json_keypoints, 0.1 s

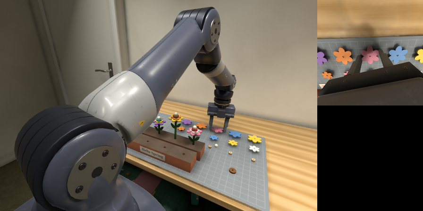R 660 -107 27, -1 1 -100, 26 -97 -1, 52. Base. Camera -31 -192 421, 79 47 -39, 50 -86 -1
{"arm": {"points": [660.8, -107.5, 146.7, 650.7, -72.1, 27.0, 669.1, -141.6, 26.5]}, "base": [0.0, 0.0, 0.000]}

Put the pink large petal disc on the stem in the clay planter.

{"arm": {"points": [660.0, -106.4, 155.8, 650.8, -73.9, 36.0, 667.7, -137.6, 35.5]}}
